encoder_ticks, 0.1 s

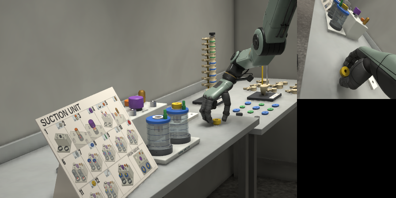R joints 62 32 45 36 -86 -107, 435 -409 27, 0 0 -100, 77 64 0, 46, tips 20 23 148, 31 89 150, 8 89 150, -13 48 79. Torso joints 779. Base. Camera -27 1564 568, 35 -91 -22, -93 -35 -4
2748,2414,2557,2462,1067,830,46,20,23,148,31,89,150,8,89,150,-13,48,79,779,0,0,2048

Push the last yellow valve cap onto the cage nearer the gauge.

2748,2415,2552,2462,1071,827,46,20,23,148,31,89,150,8,87,150,-13,49,80,779,0,0,2048
